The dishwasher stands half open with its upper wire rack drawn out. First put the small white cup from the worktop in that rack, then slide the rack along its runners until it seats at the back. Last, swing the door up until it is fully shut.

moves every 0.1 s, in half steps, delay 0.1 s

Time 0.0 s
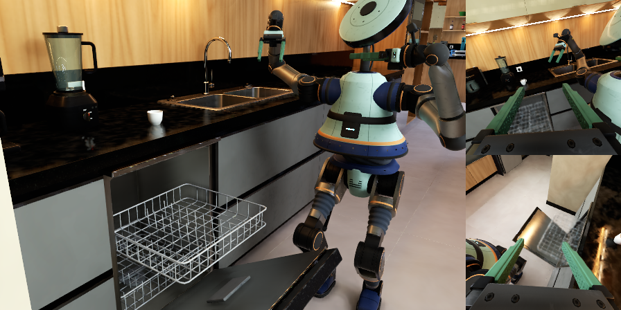C517 R541523659485573434402500522080e558535743 L603513570430507571571509569080e677573539

hold
R497500501
R488496501496502498500
R473492500492504498500
R454490502487506496500
R438488503483510494500
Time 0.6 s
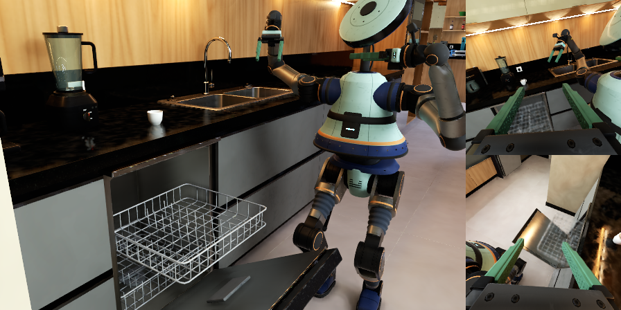C517 R538522659484572432403501524080e557536743 L603513570430507571571509569080e677573539

R420488505481512493500e472528493
R400492504479516492500e462530486
R385502503480518490500e461536485
R373514504481520488500e457534479
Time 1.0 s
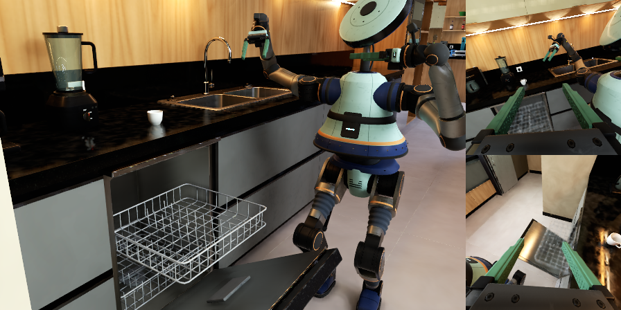C517 R520520660482562424406511531080e551542741 L603513570430507571571509569080e677573539

R362528503484524488500e455532473
R358542499490526488500e458530472
R359556493494526490500e452526465
R360568489500524491500e454522462
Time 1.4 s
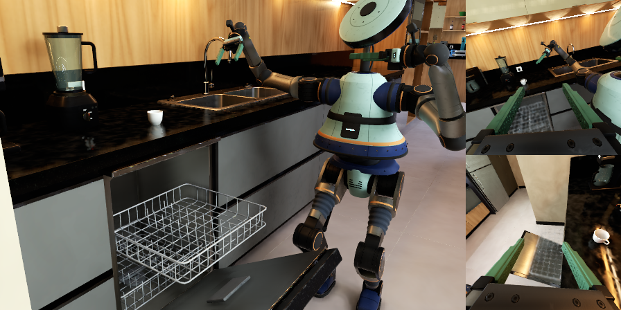C517 R491526660475555420413524544080e541549735 L603513570430507571571509569080e677573539

R368576488508524493500e454514457
R377578486513524495500e457506456
R385580488517524497500e461504456
R399574492520522501500e466500456
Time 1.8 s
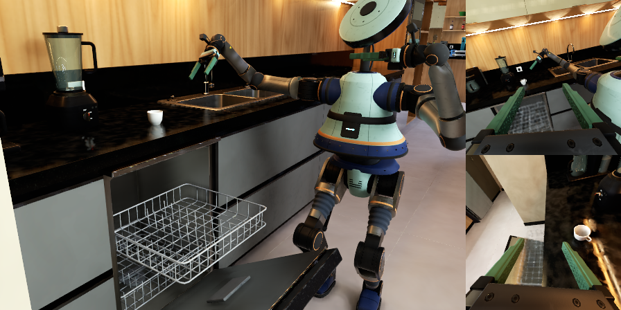C517 R462541657465560428424527559080e531552726 L603513570430507571571509569080e677573539

R412566497523520503500e469498458
R425554503524518505500e477494460
R437542507523516507500e479492465
R446532509521514506500e486486473 Le503500499
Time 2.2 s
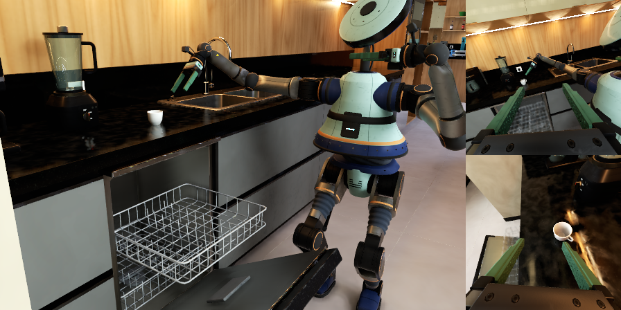C517 R442556656455570444433516573080e524551716 L603513570430507571571509569080e677573539

R456524512519512507500
R467512513514510507500
R480510508512506504500
R491506505
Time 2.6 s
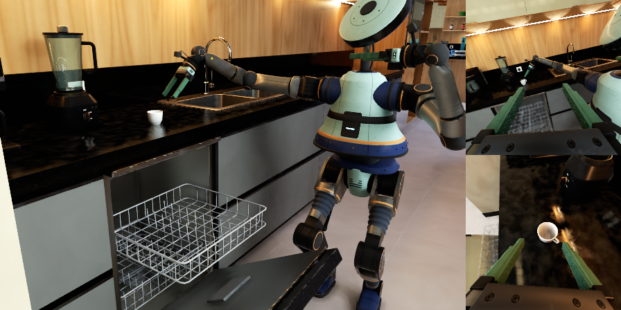C517 R433561658448574457439503579080e522549711 L603513570430507571571509569080e677573539

R497502501
hold
hold
R487516491500502500500
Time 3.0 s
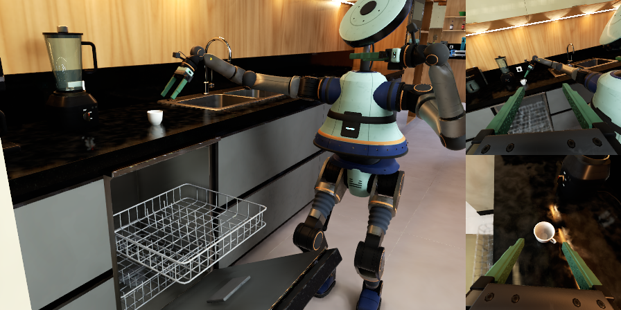C517 R431562659447575460440500580080e521549710 L603513570430507571571509569080e677573539

R473534482500506500500
R463548475500508500500
R458554472500508500500
R460554473
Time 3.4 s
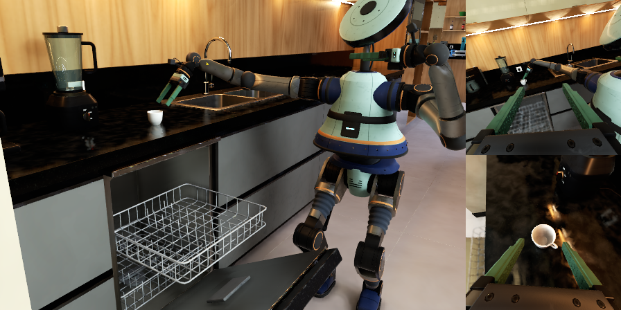C517 R425570655445575462444501583080e519549706 L603513570430507571571509569080e677573539

R463550475
R468542480
R475534483501502503500
R481524488
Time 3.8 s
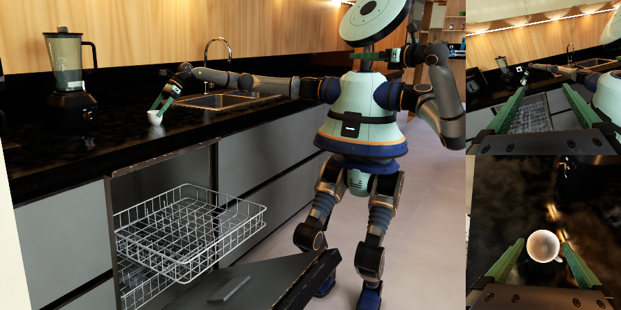C517 R417580649445575463445501583080e516550696 L603513570430507571571509569080e677573539

R487516494
R494508495
hold
hold
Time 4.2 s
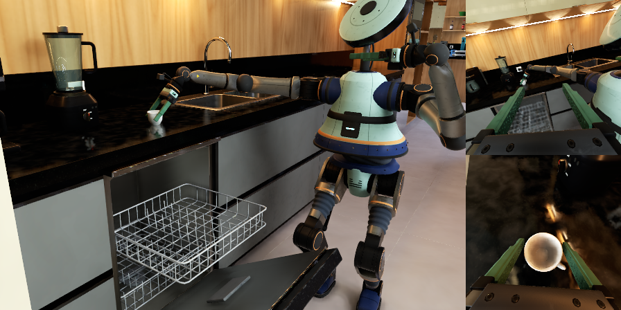C517 R415583648444574464445500584080e515551692 L603513570430507571571509569080e677573539

hold
R500500500500500500493
hold
R500500500500500500493
R500500500500500500493
hold
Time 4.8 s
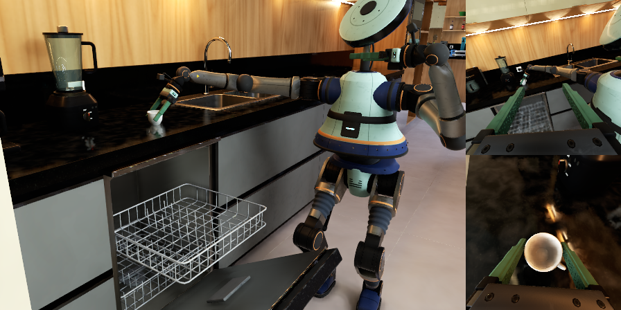C517 R415583648444574464445500584072e515551692 L603513570430507571571509569080e677573539

R500500500500500500493
hold
R500500500500500500493
R503490499
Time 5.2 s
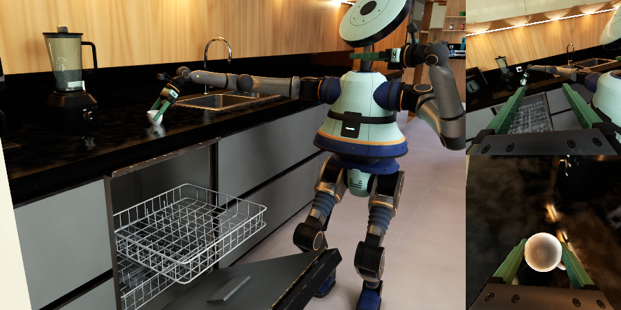C517 R415583648444574464445500584065e515551692 L603513570430507571571509569080e677573539

R506470496
R517454484
R529448468500502500500
R542460452500504500500
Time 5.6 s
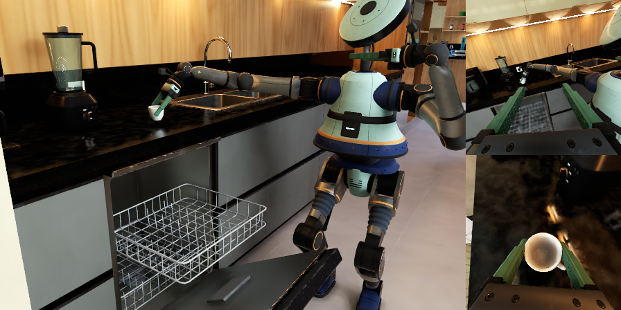C517 R418576645444574464445500584065e516549693 L603513570430507571571509569080e677573539

R555480434500506500500
R562496424500508500500
R564500420499510497500
R567502419499510497500
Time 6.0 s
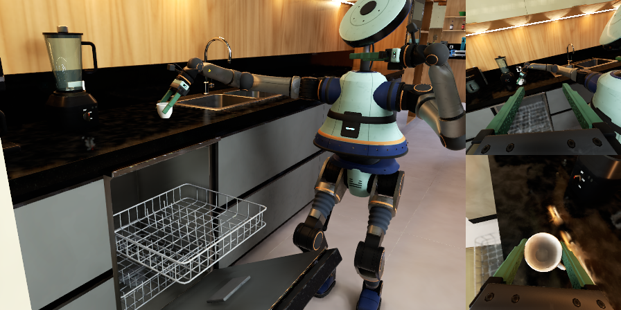C517 R430572631442574467450499587065e516549696 L603513570430507571571509569080e677573539

R567502419500508500500e495492478
R564504420500508500500e497490474
R565506423498510499500
R568520426498510499500
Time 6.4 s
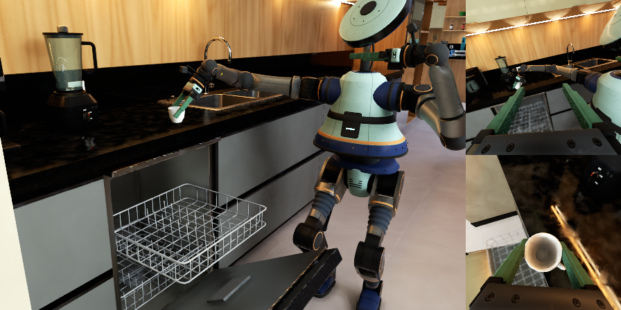C517 R445573613440574471456500590065e515548691 L603513570430507571571509569080e677573539

R569538436500510500500
R566556452500512500500
R557574475501512498500
R550588494501512498500
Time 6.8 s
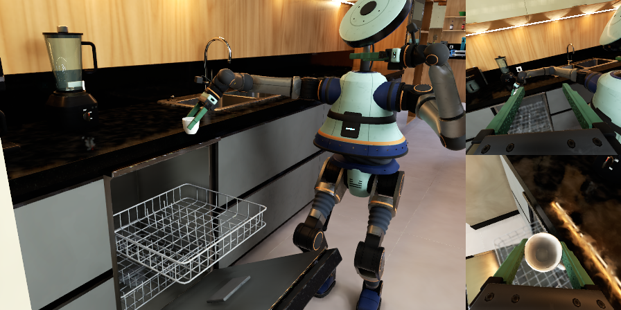C517 R459583601438574476464500593065e514549684 L603513570430507571571509569080e677573539

R539592511500512500500
R532596520498510499500
R529596523498510499500e501522512
R528598525500510500500
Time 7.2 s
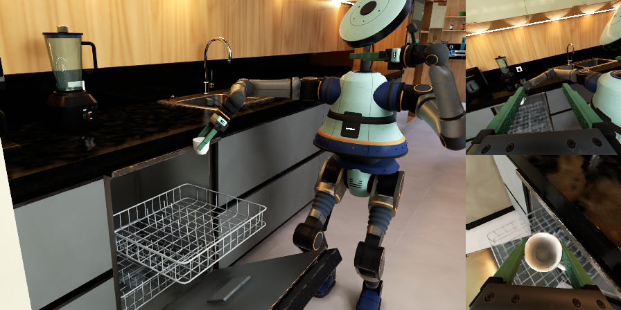C517 R468604603436575481472500596065e514555685 L603513570430507571571509569080e677573539

R527598527500510500500
R527596527501510498500
R528596525500510500500
R528596525500510500500
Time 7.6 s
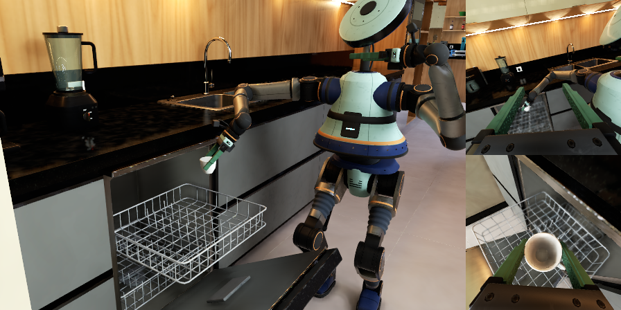C517 R474625609435575487480500598065e515561686 L603513570430507571571509569080e677573539

R530600526500510500500
R527596522500510500500e504532482
R523596520500508500500e505532476
R519594516500506500500
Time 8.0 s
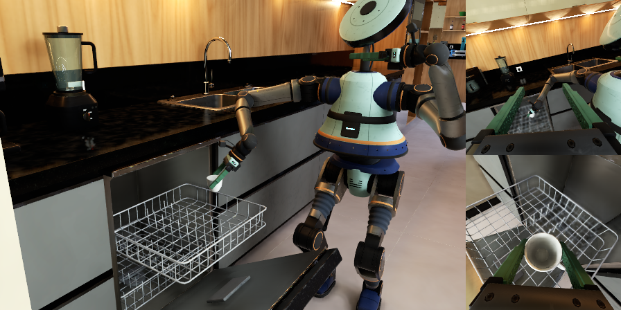C517 R480647614434575492488500599065e516569684 L603513570430507571571509569080e677573539

R514592512
R509590509500502500500
R503580504
R502572501
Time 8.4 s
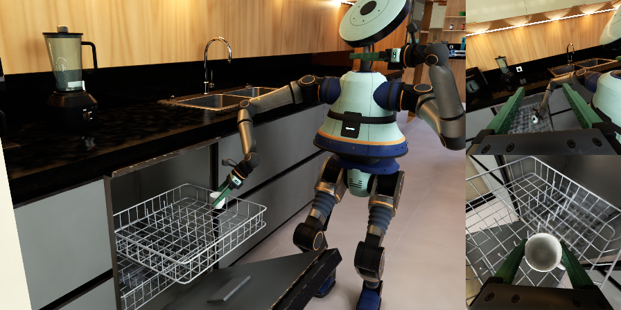C517 R482667617434575494491500600065e518578678 L603513570430507571571509569080e677573539

R502562501
R502550501
R500534500
R500520500e504506487
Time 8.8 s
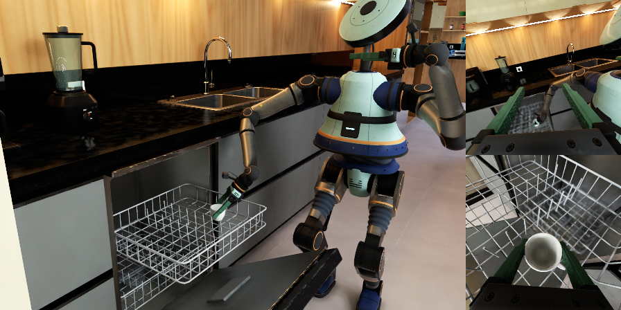C517 R482680617434575494491500600065e521586673 L603513570430507571571509569080e677573539

hold
hold
hold
R500502500
R502506496
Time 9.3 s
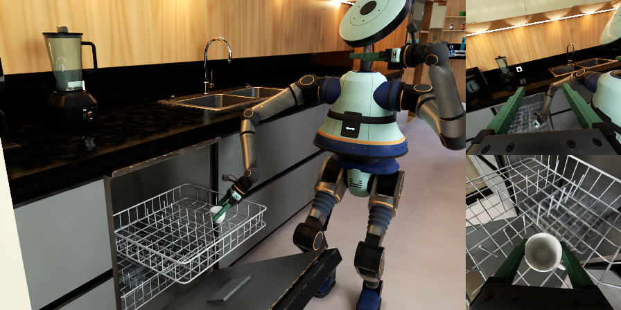C517 R483682617434575493490500600065e522587672 L603513570430507571571509569080e677573539

R504510497
R504510497
R504510497
R502510496
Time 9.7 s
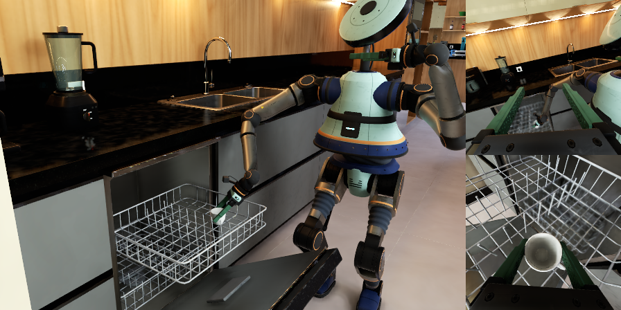C517 R483684616434575494491500600065e523588671 L603513570430507571571509569080e677573539

R500510500
R500510500
R500510500
R502500501
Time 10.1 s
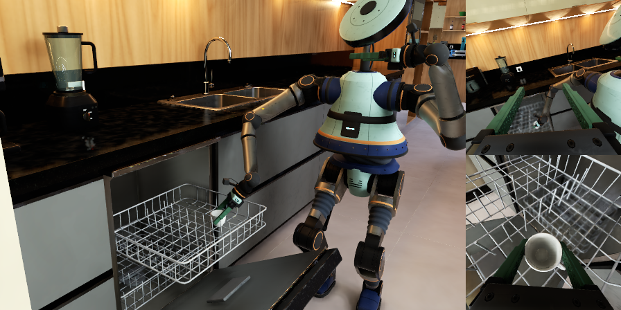C517 R483686616433574494491500600065e524590669 L603513570430507571571509569080e677573539

hold
hold
hold
hold
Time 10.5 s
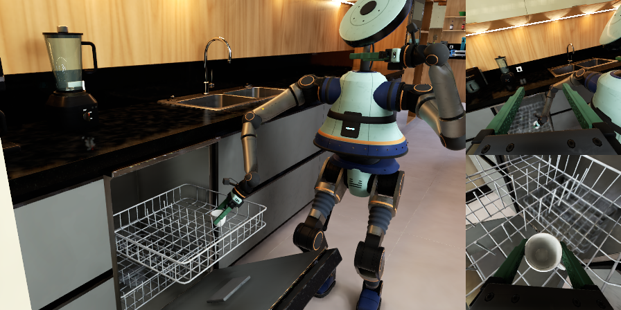C517 R483686616434575493490500600065e524589670 L603513570430507571571509569080e677573539

hold
R501500498500500500515
hold
hold
hold
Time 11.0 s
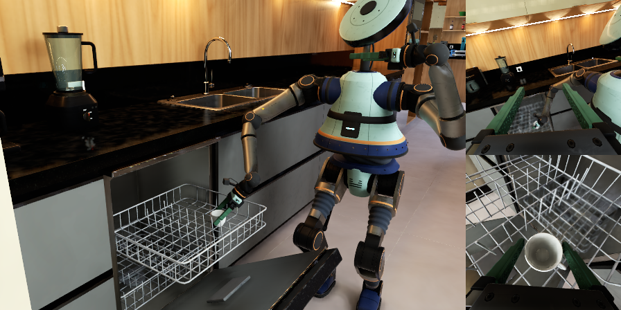C517 R483686616434575493490500600080e524590670 L603513570430507571571509569080e677573539

R502496501
R513486502
R526470502
R540454504
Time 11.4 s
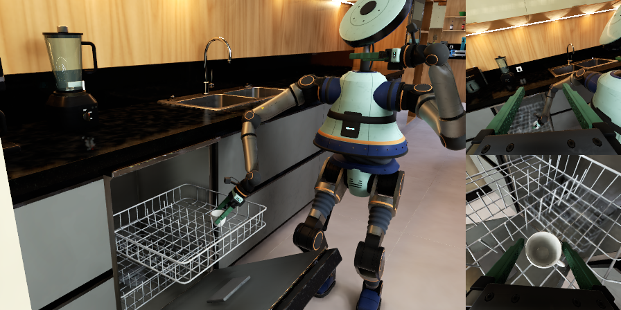C517 R485683616434575493490500600080e523589670 L603513570430507571571509569080e677573539

R549444504
R554438504
R553440506
R544450506
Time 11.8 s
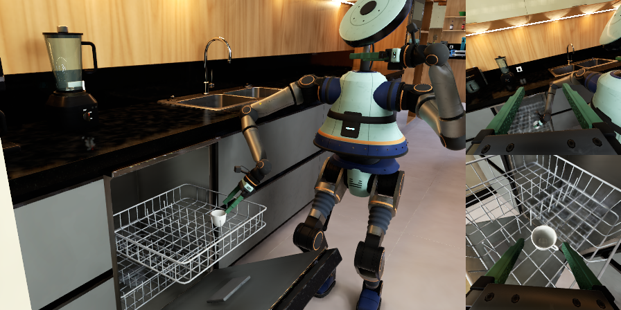C517 R496671617434575493490501600080e520584676 L603513570430507571571509569080e677573539

R534464503
R517480502
R504496500
hold
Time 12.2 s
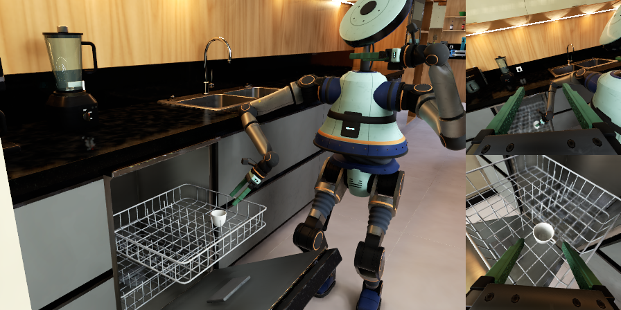C517 R502664618434575493490500600080e519581678 L603513570430507571571509569080e677573539

hold
R507498477500496500493e500498478 L499524497499496497460
R515498452501492498500 L499550493499492493460
R524496429501488498493 L501572489498490490460
R528496416501484498493 L501586489495488487460
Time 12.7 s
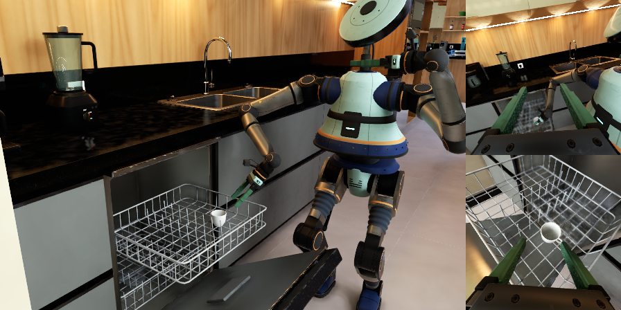C517 R504664611434575491486500599069e519582674 L603521569428510568569507572065e680576540

R533494402501482498493 L500600487496484485460
R534494394501480498493 L501608485496484485460
R535494393501480498493e523504427 L501610485495484482460
R534498399501482498493e527500428 L500608487495484482467
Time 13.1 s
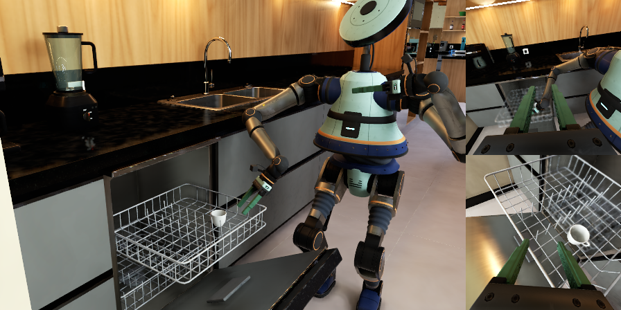C517 R512663589437576483473499596055e523584660 L603543566422520559561502579029e692585544

R530520412499484497493 L500610487495484482500
R521546435499486497493 L501608485496484485500
R506562470500492500493 L501606485496482485500
R492564498500496500493 L503608486495482482500
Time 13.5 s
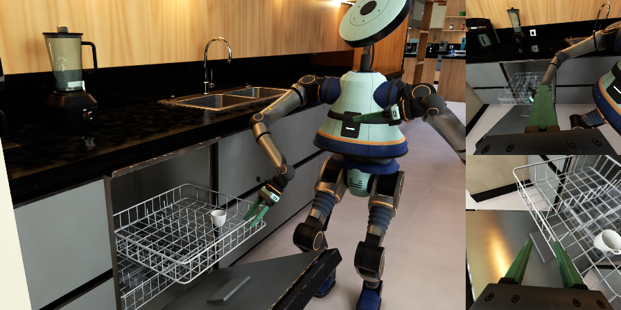C517 R517669572441577476462499593041e530587646 L603567562418532548550497587000e704592551

R477542520498500499493 L503608486495484482500
R465518530498500499493 L501610485495484484500
R450504538499504502493 L501606485496484485500
R438504545501508503493 L503608486497484483500
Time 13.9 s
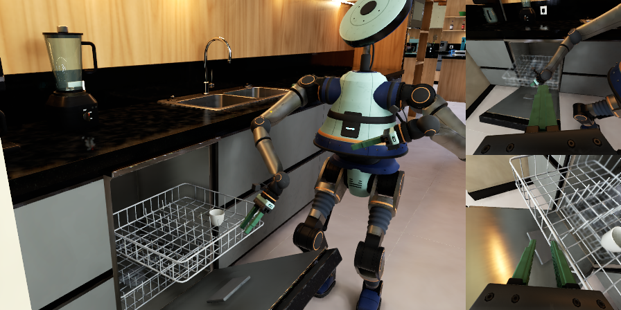C517 R512676576441577476462500593027e532591647 L603591559417543536538495592000e713595558

R424502554499510502493 L504608484495482482500
R416502561499510502493e472484542 L501608485495482484500
R409500567500512504493e475482541 L501608485496484485500
R406500568500512504500e480486541 L504610484497482483500
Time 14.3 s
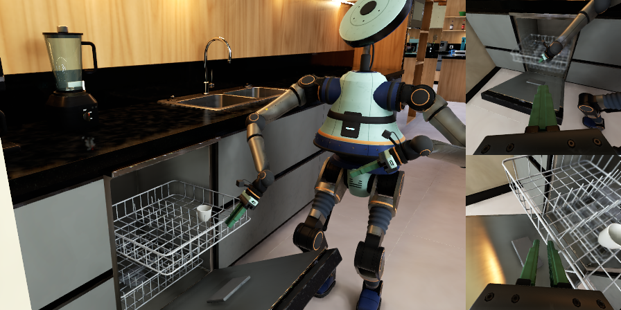C517 R495677588438576480469500595012e527589655 L603615556420554525525494597000e718598563

R406498568498512504496e482488540 L504610484495482482500
R409498567498514504500 L503606486495484484500
R412500566500512504497 L504606484496482485500e487532527
R409500567500512504500 L504608484497482483500e481536529
